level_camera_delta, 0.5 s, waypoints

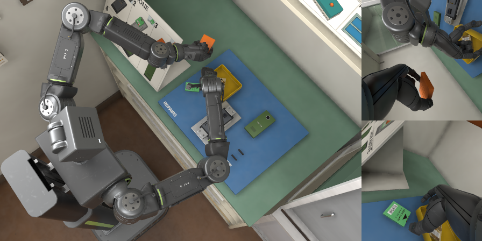R 62 1376 614, -16 99 2, 14 0 99, 36, tips 12 6 104, 13 71 105, 5 36 62, -8 33 55, -18 33 50. L 66 1195 674, 47 42 77, -85 0 52, 27, tips 13 -13 105, 13 -68 105, 6 -38 53, -9 -36 47, -18 -35 43. Base. Camera 1448, -2 95 31, 100 2 0

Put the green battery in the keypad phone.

R467522497499497495501t500500500i500500500m499500501l500500500 L500500500500500500485t502480496i502519497m500500500r500501500l500500500 B500500500
